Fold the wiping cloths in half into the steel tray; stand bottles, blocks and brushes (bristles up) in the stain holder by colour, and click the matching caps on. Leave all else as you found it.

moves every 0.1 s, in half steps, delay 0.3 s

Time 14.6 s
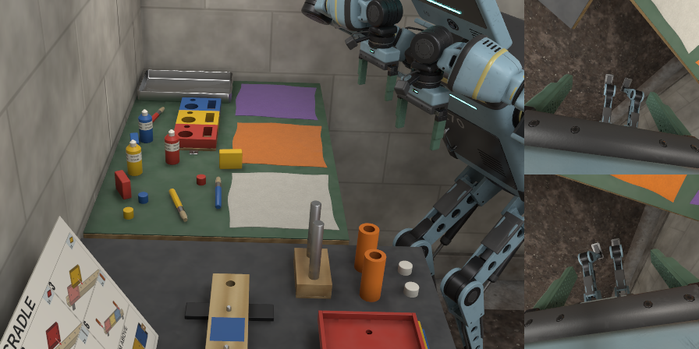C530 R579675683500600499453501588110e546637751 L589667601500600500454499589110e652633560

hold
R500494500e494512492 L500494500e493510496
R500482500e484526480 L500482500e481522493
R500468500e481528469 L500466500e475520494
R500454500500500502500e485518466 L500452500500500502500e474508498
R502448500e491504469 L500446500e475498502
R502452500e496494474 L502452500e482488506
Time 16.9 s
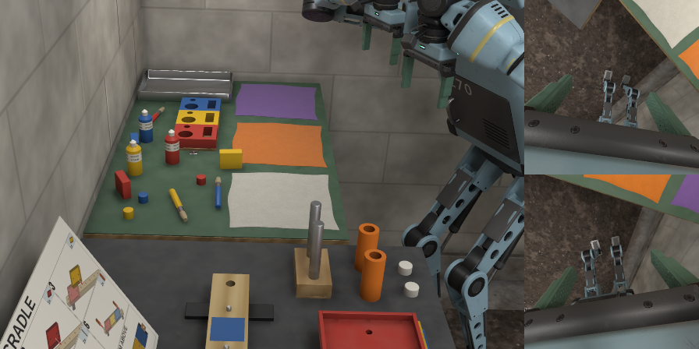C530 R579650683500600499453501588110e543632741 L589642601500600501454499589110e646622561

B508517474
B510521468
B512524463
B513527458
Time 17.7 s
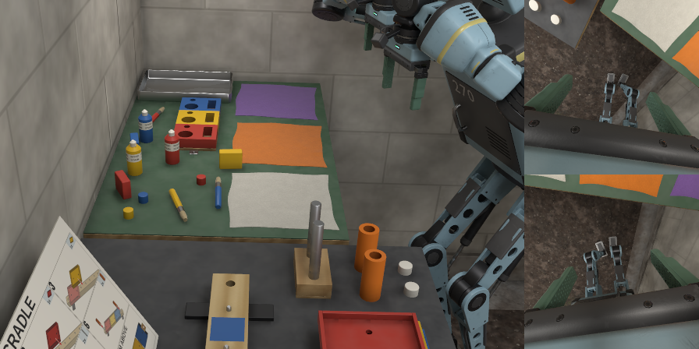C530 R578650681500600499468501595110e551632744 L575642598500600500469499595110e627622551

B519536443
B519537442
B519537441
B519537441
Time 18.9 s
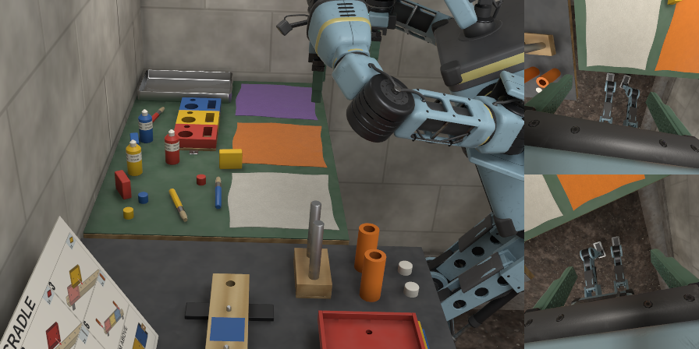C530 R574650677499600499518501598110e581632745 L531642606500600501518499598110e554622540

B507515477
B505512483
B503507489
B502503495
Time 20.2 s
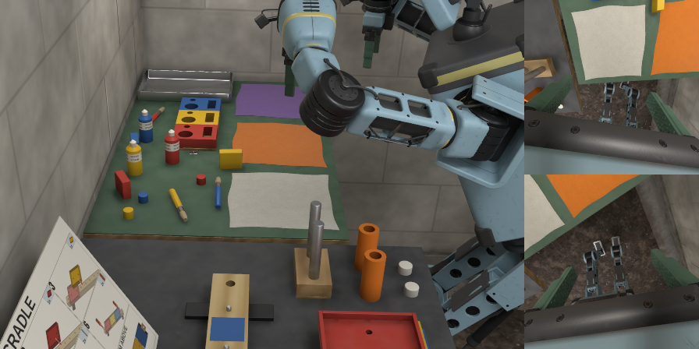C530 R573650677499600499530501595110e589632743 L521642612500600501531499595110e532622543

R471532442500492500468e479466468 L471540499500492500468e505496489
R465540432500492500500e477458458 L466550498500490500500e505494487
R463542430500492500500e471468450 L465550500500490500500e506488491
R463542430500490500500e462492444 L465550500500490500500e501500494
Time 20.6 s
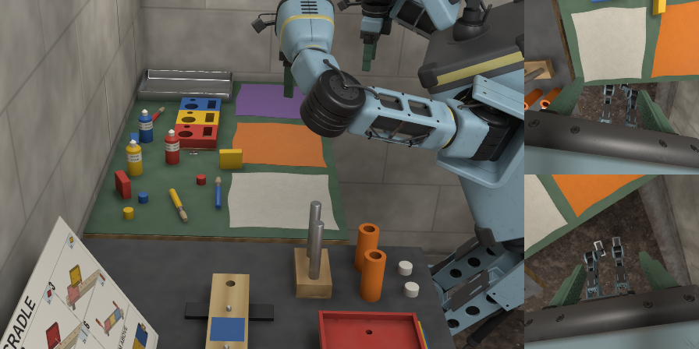C530 R570653672499600500528501596072e588628741 L519645612500600500529500596071e532622542

R464542428498490500500e455512438 L465552500500490500500
R462542427498490501500e457518437 L465552500502492500500
R464544428500490502500 L465552500500492500500
R466542428500492500500 L465550500500490500500
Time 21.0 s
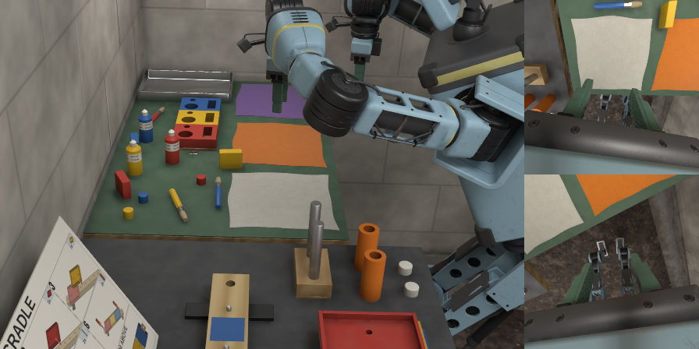C530 R562662657500600500521500598054e581623730 L511656612500600500522500598054e533621541

R464538428500492500500 L465548502500490502500
R463542430500490500500 L465552500500490502500
R463542430500490502500 L467552500500490500500
R464542428500490502500 L467550500500490500500e496516507
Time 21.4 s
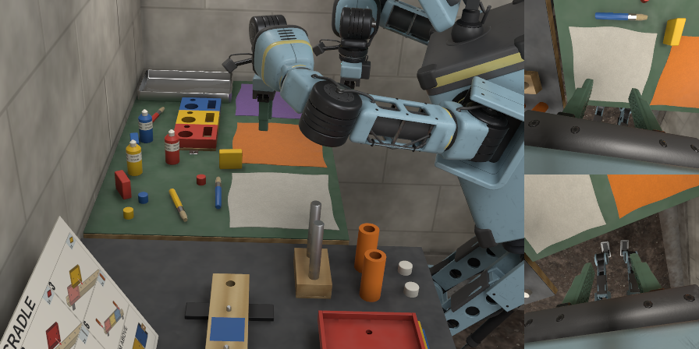C530 R554671641500600500515500599054e572627715 L503667612501600500515500599054e531627541

R464542428498490500500 L465550500500492500500
R467544433498490500500 L467552500500492502500
R471554442500492500500 L471564499500492500500
R477560458500494502500 L479564501502494500500
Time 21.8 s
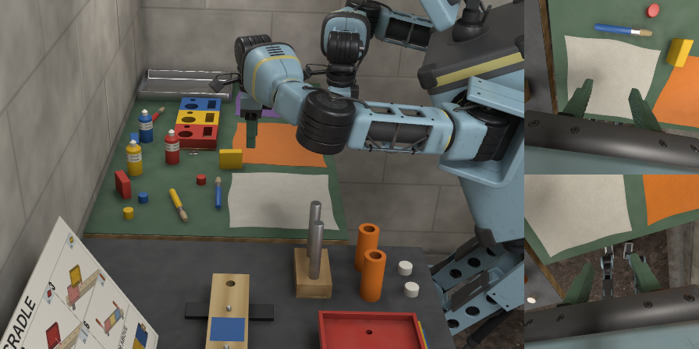C530 R546680626500600501507499600054e566631699 L496679612501600500507500600054e530632543

R488574474 L490574500
R496580489e496556491 L496580501
R500578498e498556500 L498580501500500502500
R500560500 L500560500
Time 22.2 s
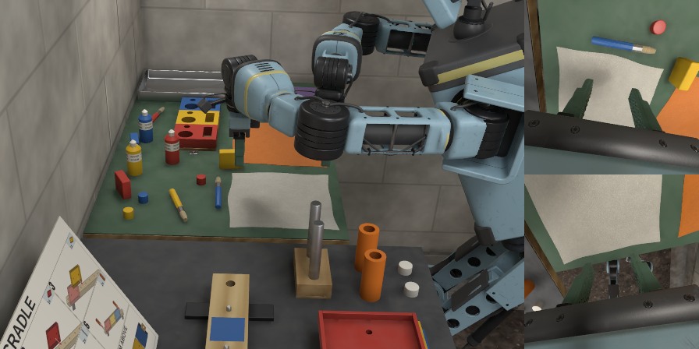C530 R539692613500600501501499600054e565637686 L489692612501600500502500600054e529638546

R500534500 L500532500
R502518500 L502520499
hold
R500500500
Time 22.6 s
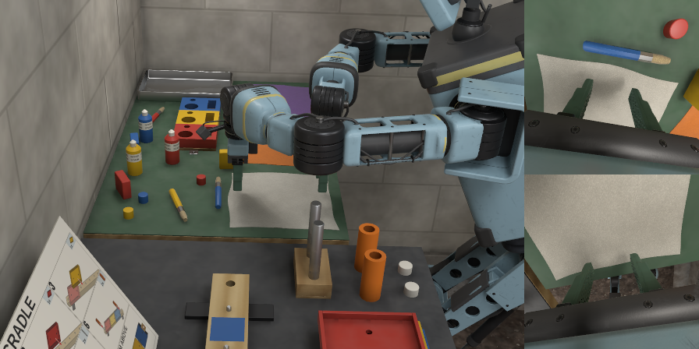C530 R538707612500600500501500600054e564648684 L488707613500600500501500600054e528646546

R500500500
L500500500
R500504500 L500504500
R500510498 L500508500
R502512499 L500512500
R502512499 L500512500
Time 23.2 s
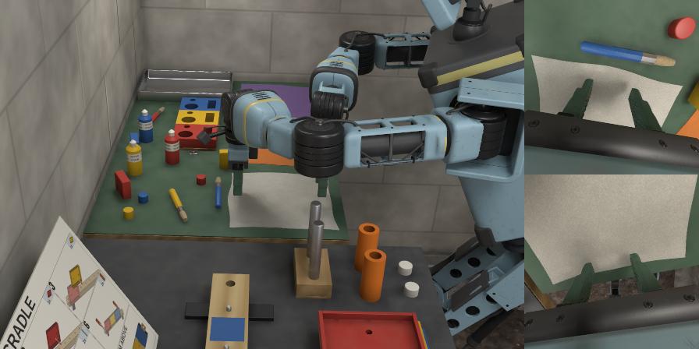C530 R539710612500600500501500600054e564649684 L489710612500600500501500600054e528647546

R500512498 L500510498
R500512498 L500510498
R500510498 L500510500
R500510498 L500510500
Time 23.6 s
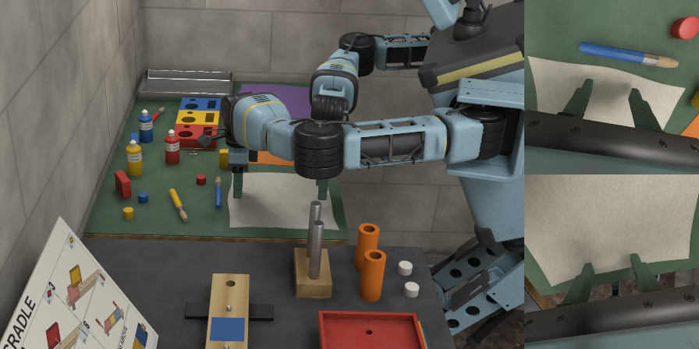C530 R539712612500600500501500600054e564650684 L489712612500600500501500600054e528648546

R500510500 L500510500
R500510500 L500510500
R500508500 L500508500
R500506500 L500506500
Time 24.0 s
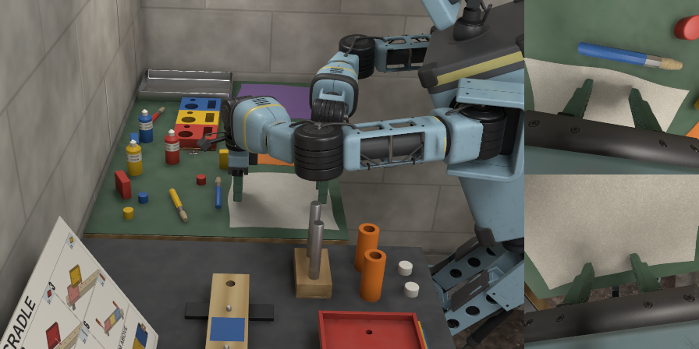C530 R539714611500600500501500600054e564651683 L489714612500600500501500600054e528649546

R500506500 L500506500
R500506500 L500506500
R500506500 L500506500
R500506500 L500506500
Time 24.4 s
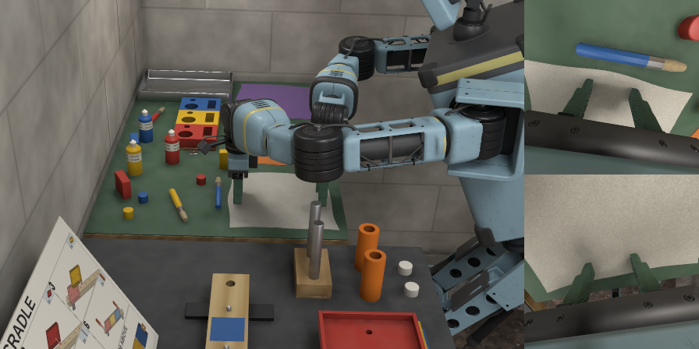C530 R539716611500600500501500600054e564652683 L489716612500600500501500600054e528650546

R500508500 L500506500
R500500500 L500500500
hold
hold
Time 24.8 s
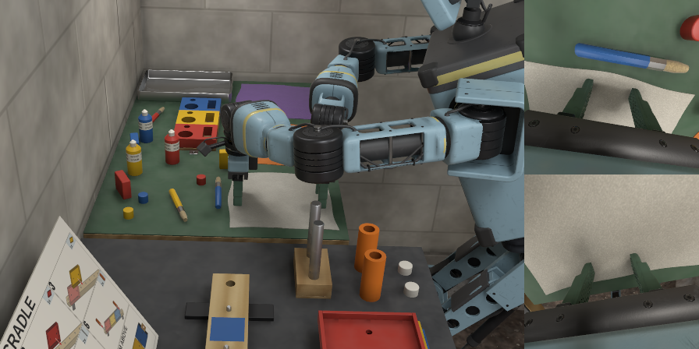C530 R539717611500600500501500600054e565653683 L489717612500600500501500600054e528651546

hold
hold
hold
hold
R502502500 L500502500
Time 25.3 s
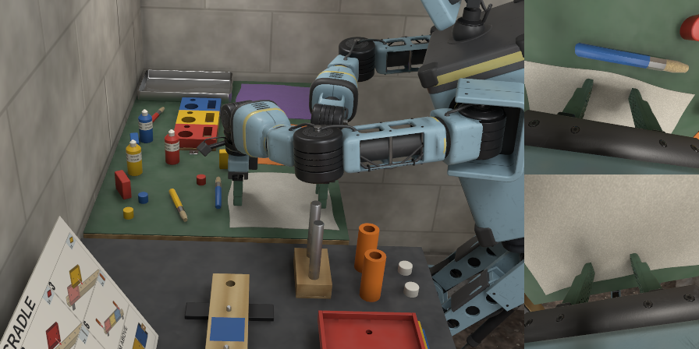C530 R539717611500600500501500600054e565653683 L489717612500600500501500600054e528651546

R502504500 L500504500
R500506500 L500506500
hold
hold
R500506500500500500494 L500508500500500498494
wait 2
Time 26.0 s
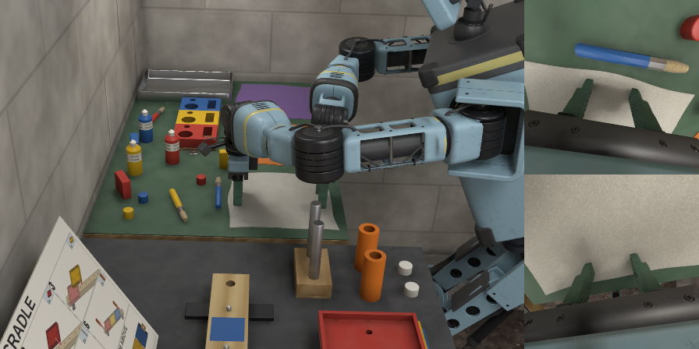C530 R539717611500600500501500600054e565653683 L489717612500600500501500600054e528651546

hold
R500506500500500498494 L500506500498500500494
hold
R500506502500500500494 L500508498500500500494
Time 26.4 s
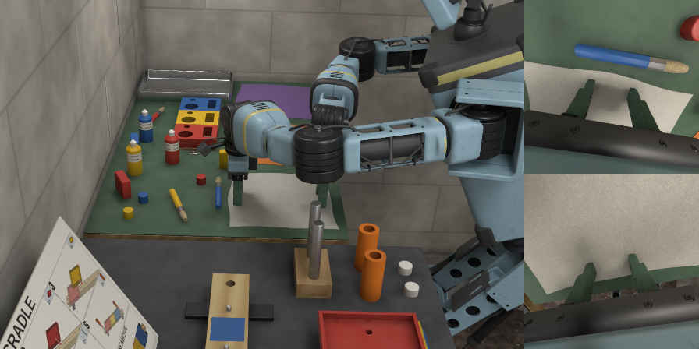C530 R539717611500600500501500600049e565653683 L489717612500600501501499600049e528651546

hold
R500506502500500500494 L500506498499500498494
hold
R500506500500500500494 L500508498500500500495
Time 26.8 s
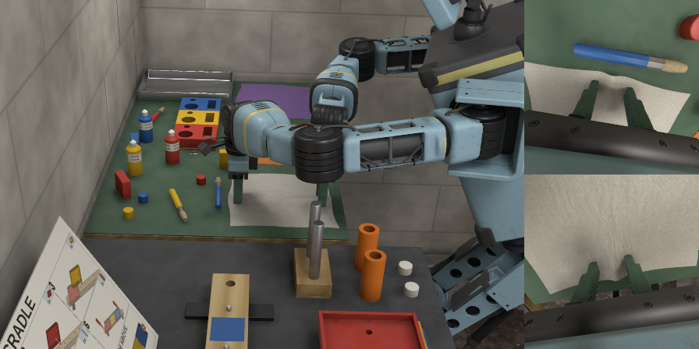C530 R539717611500600499501501600038e565653683 L489717613499600501501499600038e528651547

L500508498
R500506500500500500495 L500508498498500500494
hold
R500506500500500500494 L500508498500500498494
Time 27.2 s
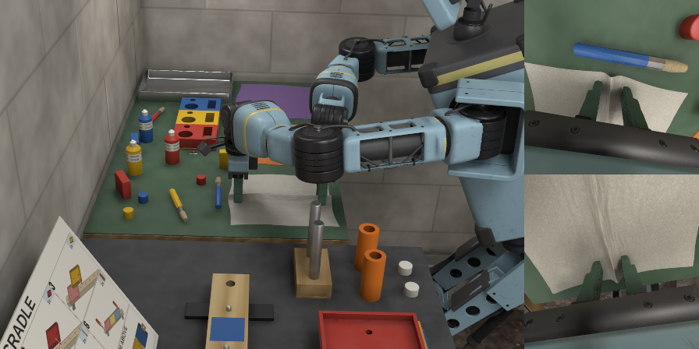C530 R539717611500600499501501600028e565653683 L489717613500600501501499600029e528651547

hold
R500506500500500500494 L501508496498500500494
hold
R500506500500500498495 L500508498500500498495
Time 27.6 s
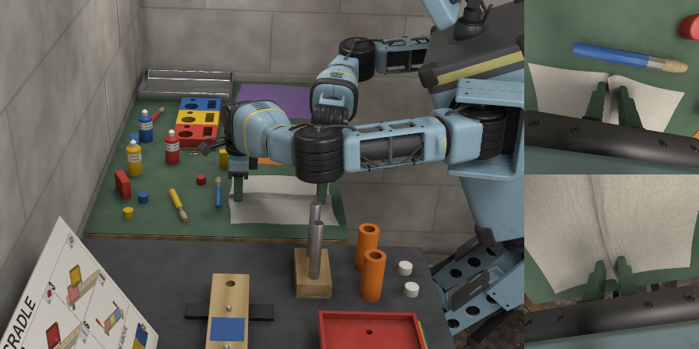C530 R539717611500600499501501600019e565653683 L489717613500600501501499600018e528651547

hold
R498506500500500500497 L500508498498498500497
L500508498498500500500
hold
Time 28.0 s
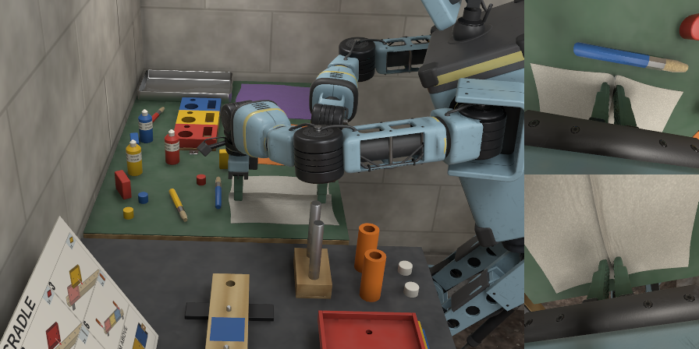C530 R539717611500600500501500600009e565653683 L489717613500600501501499600008e528651547

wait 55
R499504498 L500506500
R499502498 L500504500
R499496498 L500500500
R498492500 L500494502
R500488500500500500495 L500490502
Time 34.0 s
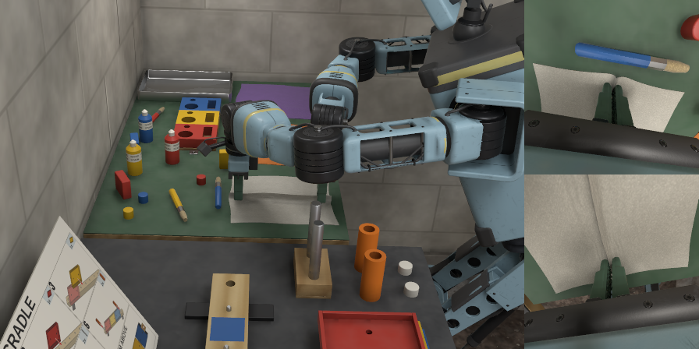C530 R539717611500600500501500600004e565653683 L489717612500600500501500600003e528651547

R500486500 L500486500
R500482500 L500482500
R500476500 L500478500
R500468500502500500500 L500470500500498500500
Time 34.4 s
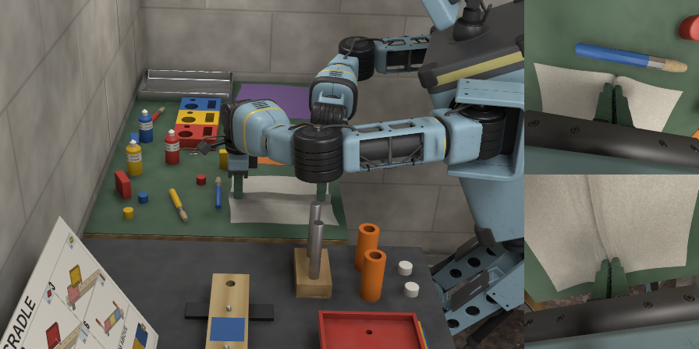C530 R539716611500600500501500600002e564652683 L489716612500600500501500600003e528650547

R500464500 L500464500
R500460500 L500458500
R500458500 L500458498
R500458500 L498458500
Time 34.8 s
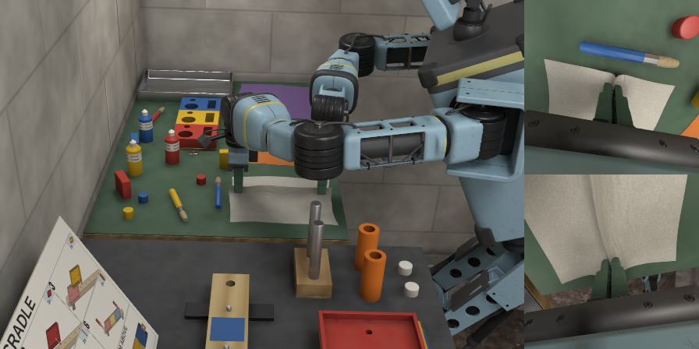C530 R539711611500600500501500600002e564649683 L489711612500600500501500600003e528648546

R500458500 L500460500
R500458500 L500460502
R500458500 L500458500
R500458500 L500456500
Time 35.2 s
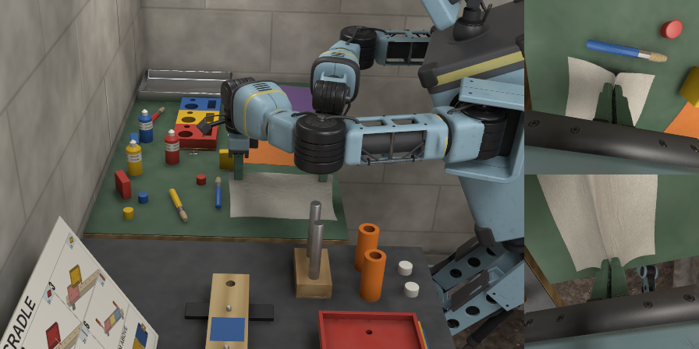C530 R539701611500600500501500600002e564645684 L489702612500600500500500600003e528644545

R498458500 L498458500
R500458500 L498458500
R500458500 L500458500
R500458500 L500458502
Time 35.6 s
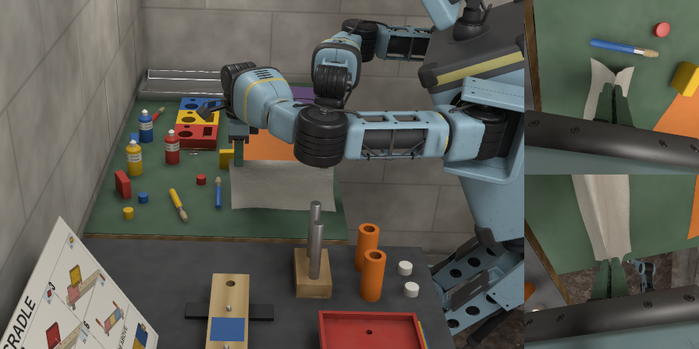C530 R539692611500600500501500600002e564640684 L489692612500600500501500600003e529640545

R500458500 L500458500
R500460500 L498460500
R500464500 L500464500
R500474500 L500474500e501478506
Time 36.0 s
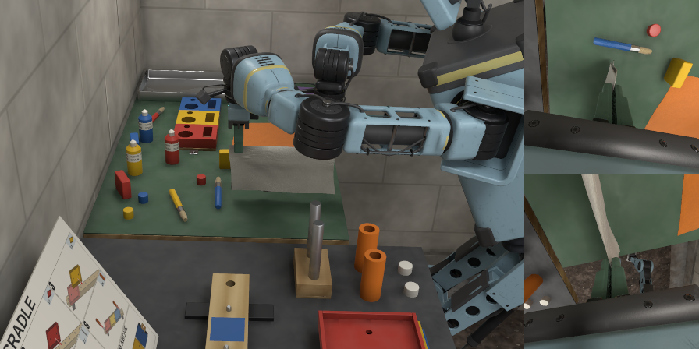C530 R539683611500600500501500600002e565635683 L489683612500600500501500600003e529636546

R500484500e500502498 L498482500e501484502
R500492500
hold
hold
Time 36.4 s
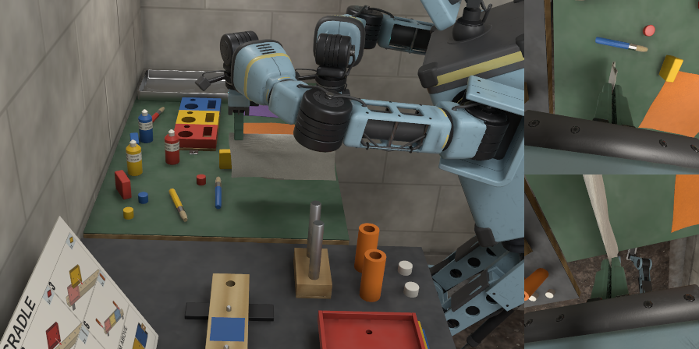C530 R539675611500600500501500600002e565631682 L489675612500600500501500600003e529632547

hold
hold
hold
hold
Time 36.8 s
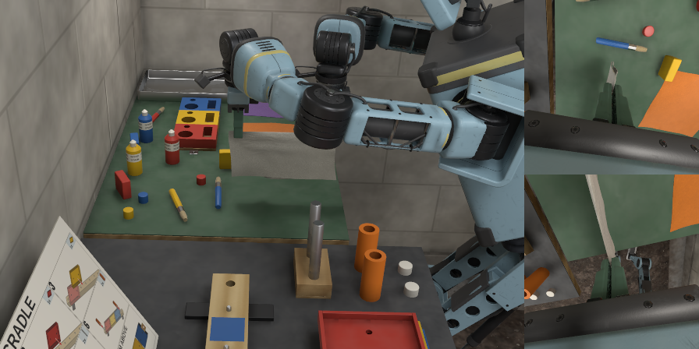C530 R539674611500600500501500600002e565632682 L489674612500600500501500600003e529631547

hold
hold
hold
hold
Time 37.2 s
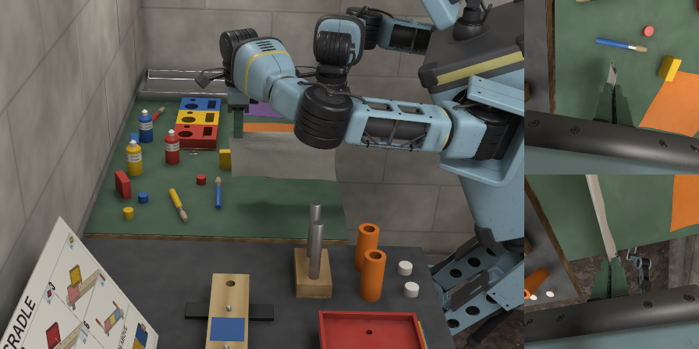C530 R539674611500600500501500600002e565632682 L489674612500600500501500600003e529631547

hold
hold
hold
hold
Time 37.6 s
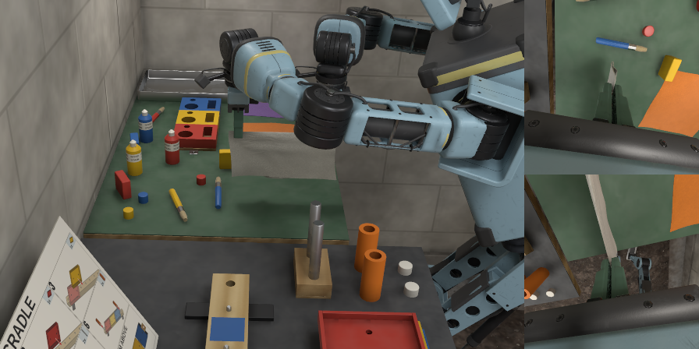C530 R539674611500600500501500600002e565632682 L489674612500600500501500600003e529631547

hold
hold
hold
hold
hold
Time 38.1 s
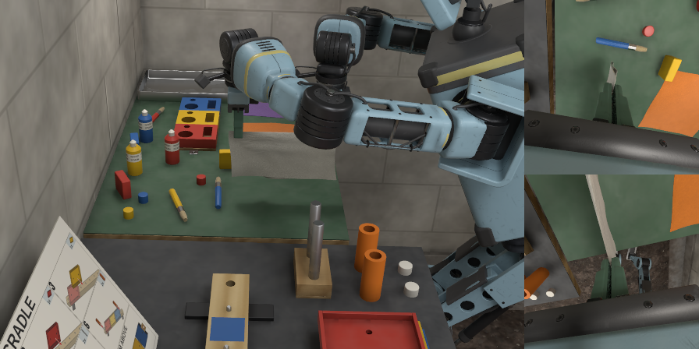C530 R539674611500600500501500600002e565632682 L489674612500600500501500600003e529631547

B504499496
B513497487
B525495476
B536492465
B546490456
L497502503 B554488448
B559486442
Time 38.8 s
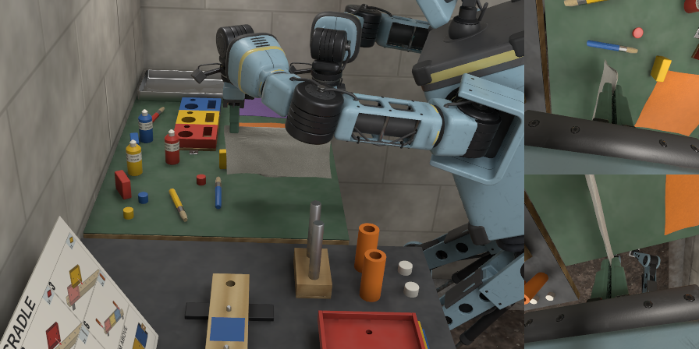C530 R535674617500600501504499600002e563632688 L485674620500600500504500600003e522631554

B562484439
B563484439
R501500502 B561485440
B558486443
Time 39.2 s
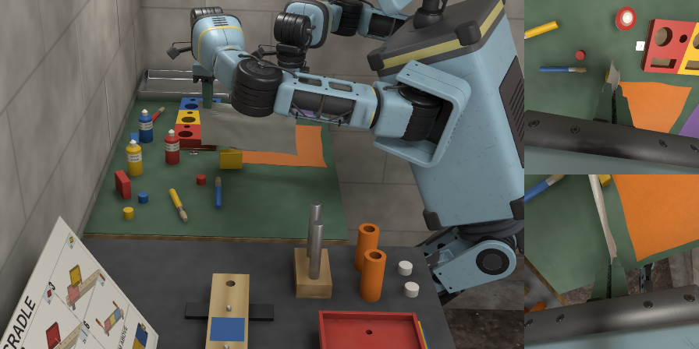C530 R516674646500600500520500598002e555632712 L466674657500600500520500598003e494631586

L502498499 B553487448
B545490456
B535492465
B524495475
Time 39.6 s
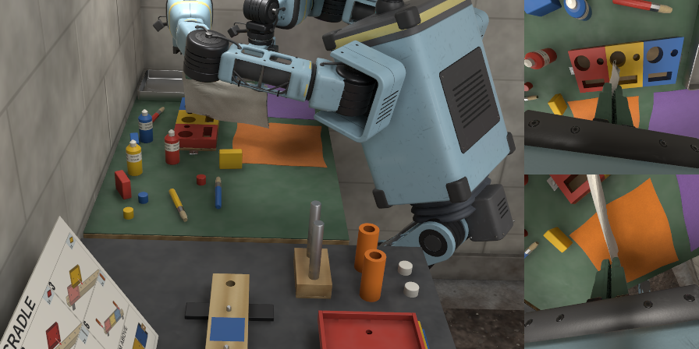C530 R499674685500600500537500593002e550632742 L453675704500600500537500593003e467631629

B513497487
hold
hold
hold
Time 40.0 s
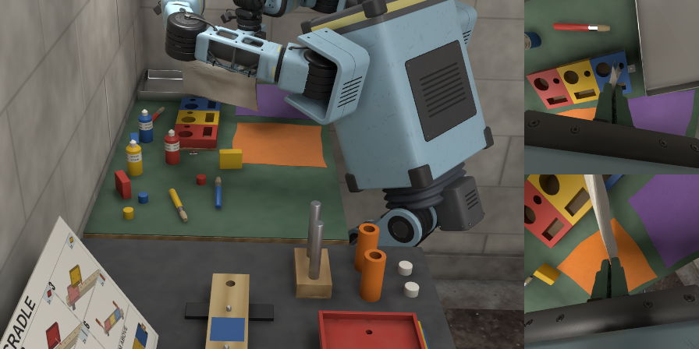C530 R493674710500600500547500588002e550632760 L449675734500600499547500588003e455631657

hold
hold
hold
hold
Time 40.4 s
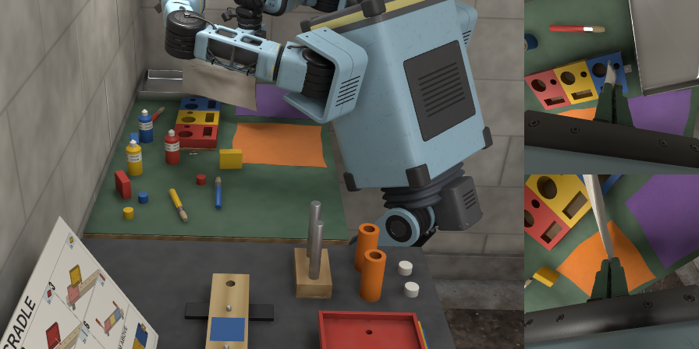C530 R494674710500600500548500588002e550632761 L449674735500600500548500588003e454631659

hold
hold
hold
hold
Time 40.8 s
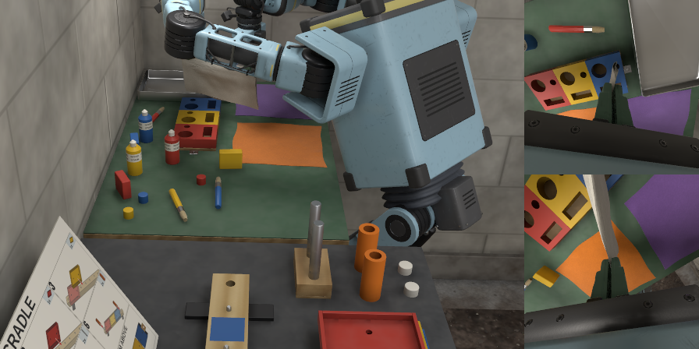C530 R493674710500600500548500588002e550632761 L449674735500600500548500588003e454631659

hold
hold
hold
hold
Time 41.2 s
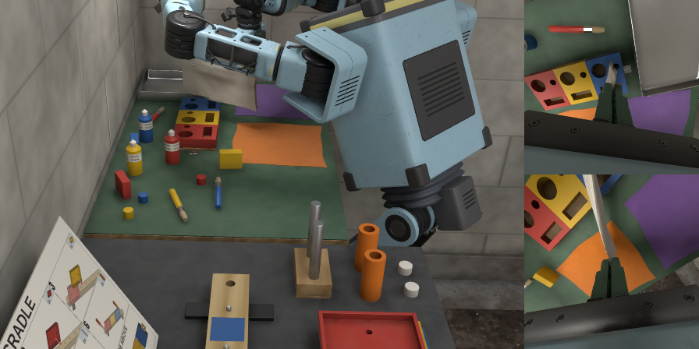C530 R493674711500600500548500588002e550632761 L449674735500600500548500588003e454631659

hold
hold
hold
hold
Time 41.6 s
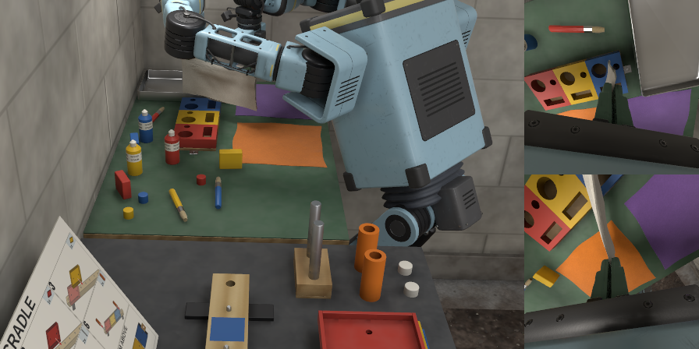C530 R493674710500600500548500588002e550632761 L449674735500600500548500588003e454631659

hold
hold
hold
hold
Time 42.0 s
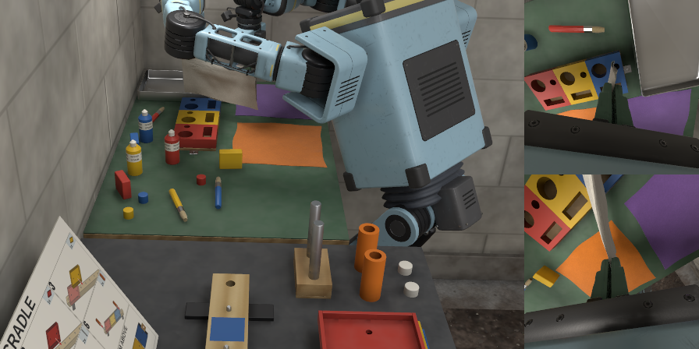C530 R493674710500600500548500588002e550632761 L449674735500600500548500588003e454631659

hold
hold
hold
hold
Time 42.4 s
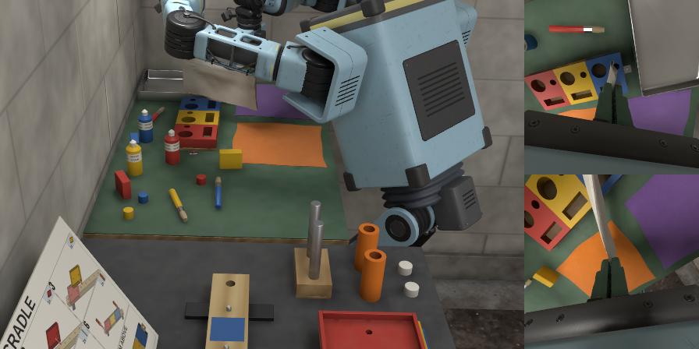C530 R493674710500600500548500588002e550632761 L449674735500600500548500588003e454631659

hold
hold
hold
hold
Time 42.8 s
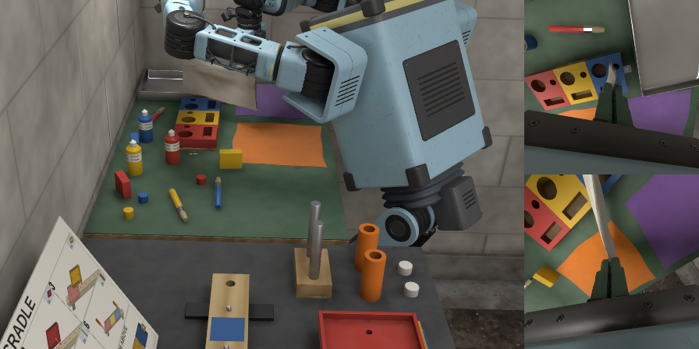C530 R493674710500600500548500588002e550632761 L449674735500600500548500588003e454631659

hold
hold
hold
hold
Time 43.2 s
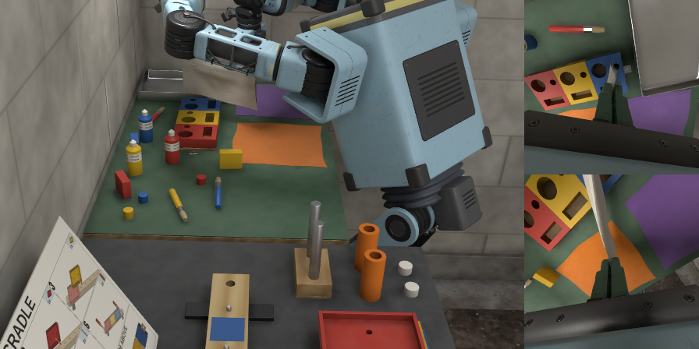C530 R493674710500600500548500588002e550632761 L449674735500600500548500588003e454631659

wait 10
R498500508502498500500 L497500505502498500500
R495502519504496501500 L493502513504496501500
R489502537508494502500 L488504524508494502500
R484504550512492503500 L482504535512492503500
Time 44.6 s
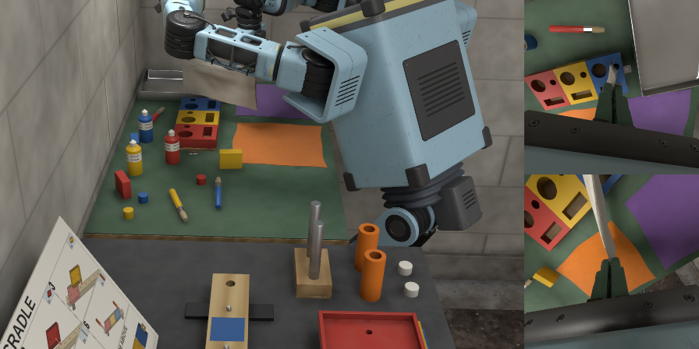C530 R493674711500600500547500588002e550632761 L449674735500600500547500588003e454631659

R482504557516490502500 L476504542516490504500
R481504561516490502500 L476504542516490502500
R481504563516490504500 L478504542516490502500
R483504562516490504500 L478504542516490504500
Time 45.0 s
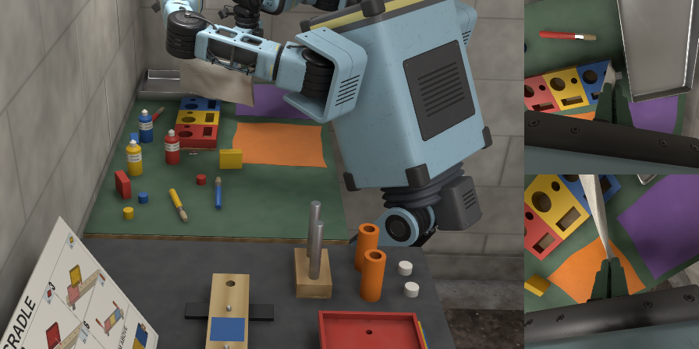C530 R491675719499600507543494590002e551631763 L446675741499600507543494590003e455632661

R483504562516490504500 L477504544516490504500
R481504561516490504500 L475504544516488504500
R481504563516488502500 L476504542516488504500
R481504561516488502500 L476504542516490504500
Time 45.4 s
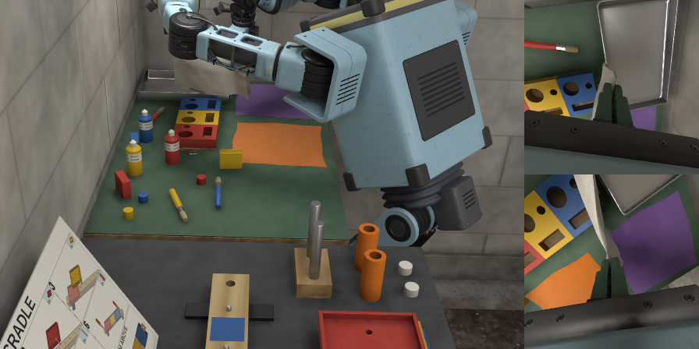C530 R487676733496598519536484592002e552629765 L441676751496598518536484592003e456634664

R481504561516490504500 L475502544516490504500
R479504563516490504500 L475502544516490504500
R481504563516488504500 L477504544516490504500
R482504559514488501500 L476504542516488504500
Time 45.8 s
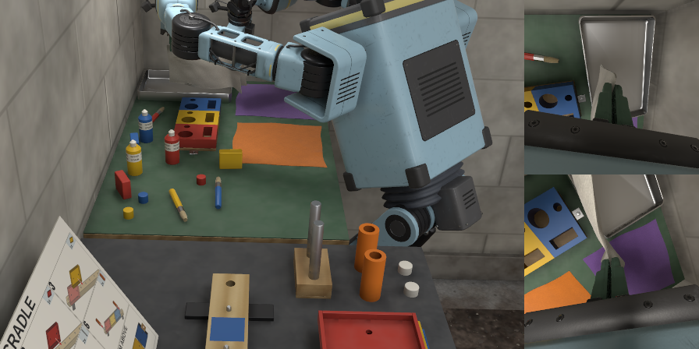C530 R483677746492595529529474592002e554629768 L436677760492595529529475592003e457635669

R481504561516490502500 L476502542516488504500
R481502561516490504500 L476502542518490504500
R481502561516488504500 L476504542518490502500
R479502561516488504500 L476504542516490502500
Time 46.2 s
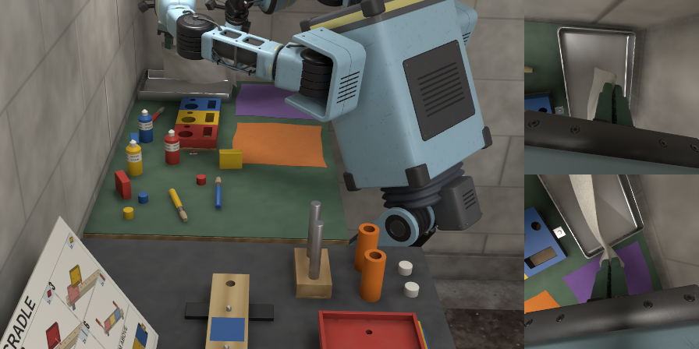C530 R479677760488591539521464591002e556628770 L431677769487591538521465591003e459637674

R479504561516490504500 L475502544516490504500
R481504561516490504500 L476502542516488504500
R482502557514490503500 L476502540514488503500
R484502552514490501500 L477502536514490503500
